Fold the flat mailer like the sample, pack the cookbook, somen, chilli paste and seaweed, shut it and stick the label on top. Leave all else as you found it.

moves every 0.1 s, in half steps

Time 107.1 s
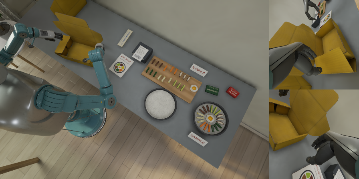C575 R435730378500600505494495600042t515518624i521575626m504575625e450721292 L349730411505596528402510483042t515482624i521425626m504425626e267717365

L468490504482466496500e498508491
L459494505485464496500
L453498510486464495500
R500498500 L450500513486464495500
L447502512486464495500
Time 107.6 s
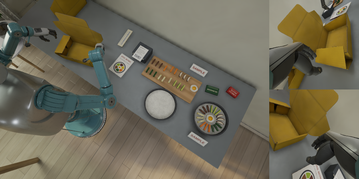C575 R435729378500600505494495600042t515518624i521575626m504575625e450721292 L338729413502599515413509451042t515482624i521425626m504425626e263719361

L448502511488462497500
L448502511489462496500
L453502510489466496500
L460502507490474497500
L474502505493484498500
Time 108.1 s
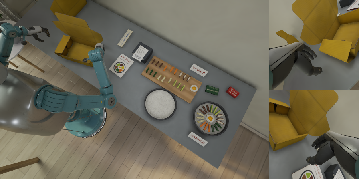C575 R435729378500600505494495600042t515518624i521575626m504575625e450721292 L325729415503600505433506426042t515482624i521425626m504425626e259719356

L490502503497492500500
L498500501
hold
hold
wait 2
L502498499
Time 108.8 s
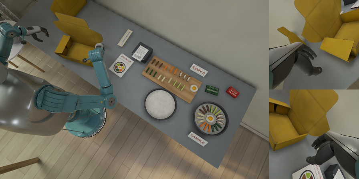C575 R435729378500600505494495600042t515518624i521575626m504575625e450721292 L324730415503600504436505424042t515482624i521425626m504425626e258719356

hold
hold
hold
R494502505500490497500t501505500i500494500m500495500 L504504499503510498500t500505500i500494500m500495500
R486504511504480495500 L509508498506520495500t500509500i500491500m500491500
R481504514507470492500t500505500m500495500 L512510499510526493500i500492500
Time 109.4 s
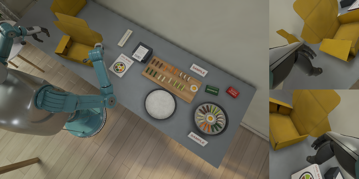C575 R434730379501600506487494599035t515522624i521571626m504572625e450721293 L325730415505600506431508428051t515486624i521420626m504420626e257719355

R479506515510466493500t500507499i500494499 L514510499511530492500
R479506515510464493500t500501500i500499500e499498506 L516512501510532490500
R478506517508464491500i500501500 L516512501510532490500
R478506517507464492500 L516512501511532492500
R478506517507466492500t500499500 L516512501511532492500
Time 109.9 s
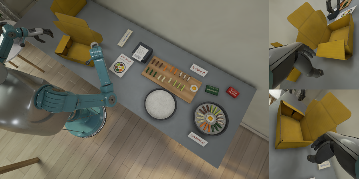C575 R428731384505599515455489589030t515524624i521569626m504569625e451720294 L329733415515598513415520452060t515491624i521416626m504416625e254719353

R480506517510466493500 L516512501511532492500e502502499
R478506517510464493500 L516512501510532490500
R478504517508464491500 L516512501510532490500
R478504517508464491500 L517512502511534492500
R479506518508464491500 L517512502511534492500
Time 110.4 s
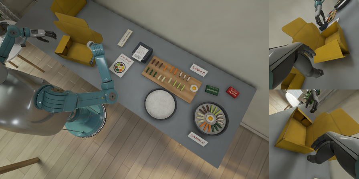C575 R422732388506597524429487569030t515524624i521569626m504569625e452718299 L334736416527595516406530481060t515491624i521416626m504416625e255719354

R480506517507464492500 L516512501511532492500
R479506515508466494500 L516512501511532492500
R479506515510466493500 L516512501511532492500
R484510515508464491500 L517512502510532490500
R485516514507466492500 L517512502510532490500
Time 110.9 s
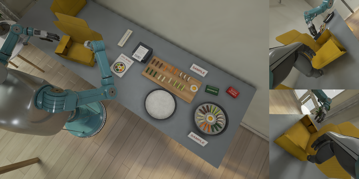C575 R417734393503594533410489541030t515524624i521569626m504569625e452716305 L339739416540590515408538512060t515491624i521416626m504416625e259719358

R487538510505478496500 L514510502510528493500
R492560506502492499500 L512508499508524494500
R497570502 L506504501505514496500
R497566500
R499542498
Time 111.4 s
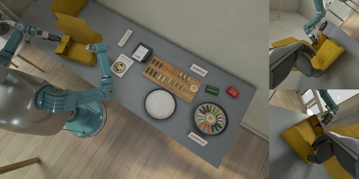C575 R415748395502594535406489532030t515524624i521569626m504569625e449719304 L341741416546588513414541530060t515491624i521416626m504416625e263719361

R502516499
hold
R500500500
hold
Rt500505500i500494500m500495500
hold
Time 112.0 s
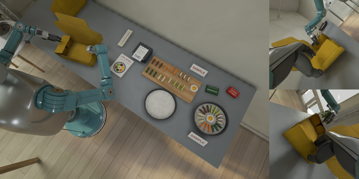C575 R415750394502594535406490532025t515526624i521567626m504567625e448719304 L341741416546588513414541530060t515491624i521416626m504416625e263719361

Ri500494500m500495500
Rt500504500i500494500m500495500
Rt500504500i500494500m500495500
Ri500494500m500495500
Rt500504500i500493500m500495500
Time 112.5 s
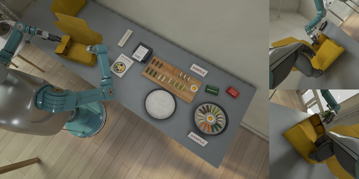C575 R415750394502594535406490532011t515532624i521558626m504559625e448719304 L341741416546588513414541530060t515491624i521416626m504416625e263719361

Rt500504500i500493499m500495500
Rt500504500i500494499m500495500
Rt500499500i500499499m500495500
Rt500506498i499495498m500498499
Rt502518494i499488495m500496497
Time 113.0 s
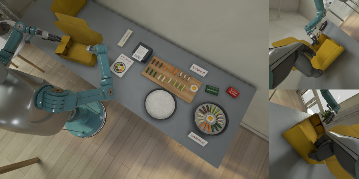C575 R415750394502594535406490532006t515533624i521554625m504555626e448719304 L341741416546588513414541530060t515491624i521416626m504416625e263719361

Rt503528489i498483493m500493496
Rt503529488i498481492m501492496
Ri499481491m501491495
Ri500480491
hold
hold
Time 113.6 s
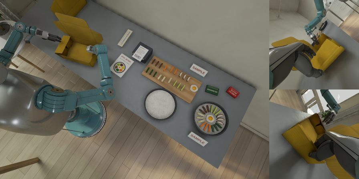C575 R415750394502594535406490533004t515535624i523553626m505554625e448719304 L341741416546588513414541530060t515491624i521416626m504416625e263719361

L522516493504498499500
L542530486509498498500
L550524483513496500500
L545506487518492501500
L545500487525490504500
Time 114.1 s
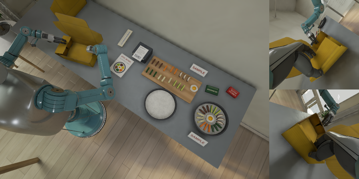C575 R415750394502594535406489533004t516535624i523553626m505554625e448719304 L350744414545586523413538530060t515491624i521416626m504416625e267722358

L545502487528492504500
L538500491525492504500
L526498495521494502500
L522500496521494502500
L520502497521494502500t500498501
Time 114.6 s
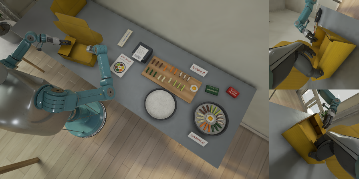C575 R415750394502594535406490533004t516535624i523553626m505554625e448719304 L359744413540580544409528531061t515492624i521416626m504416625e269725353

L517508500521496505500
L511518502522498509500
L508522501521498512500
L508524501520496510500t500498500
L506530498524496509500t500498499
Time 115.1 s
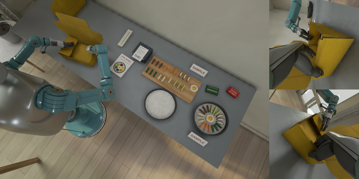C575 R415750394502594535406490533004t516535624i523553626m505554625e448719304 L362748414533573560407515533061t515491625i521416626m504416625e271728350

L503534498526498508500t500497500i500502500m500502500
L500522497516498505500t501492499i500506499m500504499
Rt503528487m500492496 Lt501490499i500508499m500505499
L500504500501500502500t501495500i500504500m500502500
Lt501495500i500504500m500504500
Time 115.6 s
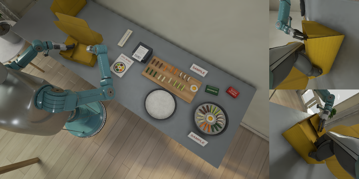C575 R415750394502594535406490533004t516535624i523553626m504554625e448719304 L362752414529567569406507533050t515486624i521422625m504420625e271729346

Lt501496500m500504500
L500500500499500498500t501488498i500508499m500506499
L498502501499500496500t502475495i500515497m500509498
L494502502499500496500t504464489i499522494m501512497
L496502501499500496500t504467490
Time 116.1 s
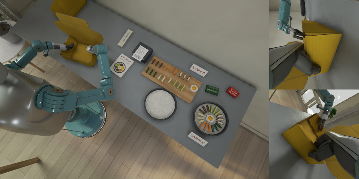C575 R416750394502594535406490533004t516534624i523551625m504553624e448719304 L361753414529566569406508532026t515474623i521436623m504431623e270729346

L499502498499500496500t504468488i500516496m500511498
Rt504530488i497484492m500495498 L500502497498500494500t503472489m500509499
L502500496498502494500t503473489i500510498m500509499
L503502498498502494500t504473489i499511497m500507499
L502502499498500494500t504472488i499513495m500507499
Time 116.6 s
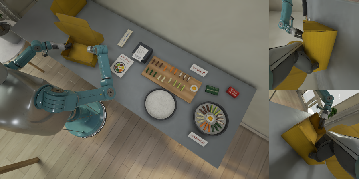C575 R416751394503594535406490533004t514532624i518550625m504552624e449719304 L359753415532565569406512532004t515464621i521446622m504443622e268728346

L499504498499500496500t504471487i499515494m500508498
L497506500499500496500t505471486m500509497
L497506500499500496500
L496506501499500496500m501510495
L496508501499500496500
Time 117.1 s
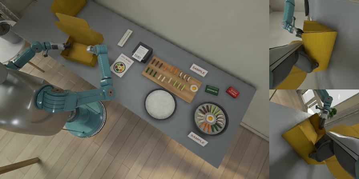C575 R416751394502594535406490533004t514533624i517551625m504553625e449719304 L358753415535564569407516532003t514463622i521446623m504443623e266728346

L494508502499500496500
L494510502498500497500e496500495
L492510503498500497500e496500495
L492512503498500497500t506472487m500512494
Rt506530487m501494497 L490512503498500497500
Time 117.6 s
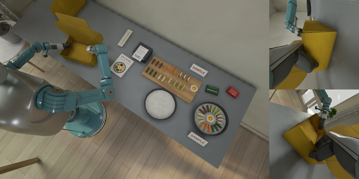C575 R415750394502594535406490532004t514534624i517552625m504553625e448719304 L357753415538563568408520532003t513462622i521445623m504443624e265728345

L490512503498500497500
L491514504
L492518503t507474487m502514492
L492520503
L494522502500500503500
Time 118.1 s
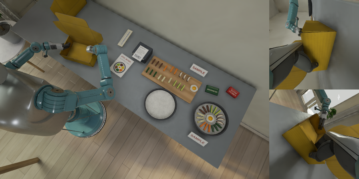C575 R415750394502594535406490532004t514534624i517552625m504554625e448719304 L357754416539562568408523532003t513461622i521444624m506442624e263727345

Ri502481491m500493496 L494526502500500507500t506473486i499518491m499511496
L496528501
L496530501500500510500
Ri499482491 L498530501500500510500
L498530501500500513500
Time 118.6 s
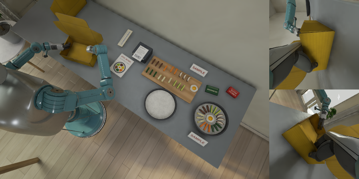C575 R415750394502594535406490533004t515534624i521552626m504554625e448719304 L357754416537561570407519533003t512460621i523444624m504441624e264727345

L498532501501500514500
L498532501500500513500
hold
hold
L500530500500500513500t507476489i497517493m501510496
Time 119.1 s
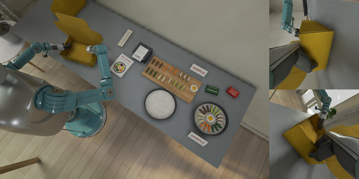C575 R415750394502594535406490532004t514535624i519553625m504554625e448719304 L357754416534562571406514533003t511460621i523444624m504442624e265728345

L502528499503500520500t507481492i497513494m500508497
L502526499503500520500t506484494i497511495m500507497
L503526500502500516500t506487495i497509496m500505498
L501524502500500513500t506488496i499508497
Lt506489497m501503499
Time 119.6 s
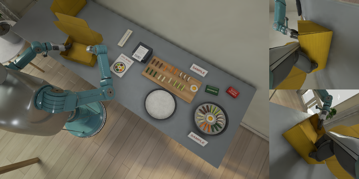C575 R415750394502594535406490532004t515534624i519553625m504554625e448719304 L357755415526563573405502532004t510463622i520444623m504443624e268729345

Lt506489497i500507498
Lt506490497i500506498
Lm500502499
Lt506490497
hold
L498520501501500504500t505493499i500504499m500501500
L498524501t505494499i500503499
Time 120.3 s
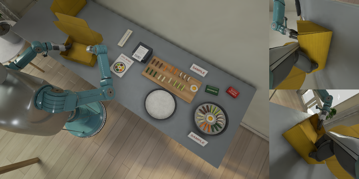C575 R415750394502594535406490532004t515535624i519553625m504554625e448719304 L357756415526564573405501532005t511464622i521444624m505443624e269729345

L498526501t505495499
Lt504493498i500504499m500502500
Lt504493499
Lt504494499
hold
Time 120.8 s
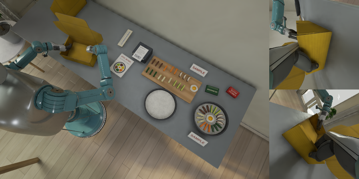C575 R415750394502594535406490532004t515535624i519553625m504554625e448719304 L357756415525565572405501532006t512465623i521444624m505443624e269729345

Li499503499
hold
hold
L497518502502502496500t504488497i500507498m500504499
Rt504529488 L497516502501500494500t504484495i500510497m500505498
L497520502t504483494m500505498
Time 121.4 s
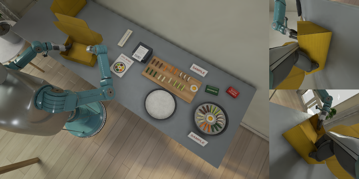C575 R415750394502594535406490532004t515535624i519553625m504554625e448719304 L357756415526565571405503532005t512464623i521445624m504444624e268729345

L497526502504500502500t504483494i499510496m500506498
L497528502
hold
Li500510496
L497526502
L497520502504502499500
